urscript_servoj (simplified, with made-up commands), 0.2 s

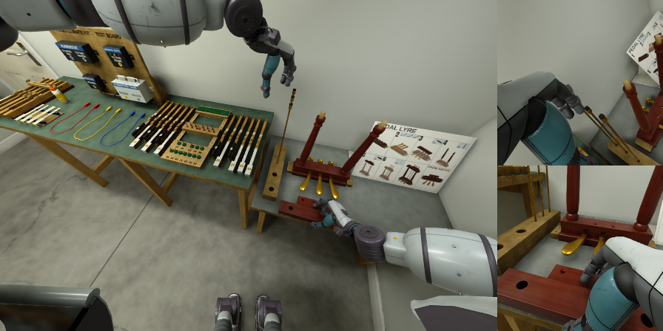R joints 54 77 -98 122 -29 -38 141, 437 -297 42, 18 44 -88, 96 -26 6, 47, tips 22 12 153, 22 104 155, 9 54 93. L joints 123 32 -102 104 81 -47 35, 711 -72 496, 4 -6 -100, -72 70 -7, 77, tips 21 -10 154, 33 -106 155, 9 -109 155. Torso joints 524. Base. Camera 155 3 790, 59 2 -81, 3 -100 0
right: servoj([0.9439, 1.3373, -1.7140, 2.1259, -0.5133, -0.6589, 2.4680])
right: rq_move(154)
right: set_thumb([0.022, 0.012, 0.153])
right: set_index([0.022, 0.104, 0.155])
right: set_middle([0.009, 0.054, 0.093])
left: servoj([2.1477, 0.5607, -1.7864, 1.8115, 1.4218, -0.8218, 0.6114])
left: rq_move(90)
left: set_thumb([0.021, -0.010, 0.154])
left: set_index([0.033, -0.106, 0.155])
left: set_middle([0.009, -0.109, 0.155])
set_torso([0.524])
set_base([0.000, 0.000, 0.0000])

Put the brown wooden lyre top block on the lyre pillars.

right: servoj([0.9368, 1.3303, -1.7123, 2.1173, -0.5206, -0.6616, 2.4733])
right: set_thumb([0.022, 0.011, 0.153])
left: rq_move(126)
left: set_thumb([0.021, -0.019, 0.154])
left: set_index([0.033, -0.096, 0.155])
left: set_middle([0.009, -0.098, 0.155])
set_base([0.000, 0.000, -0.0001])
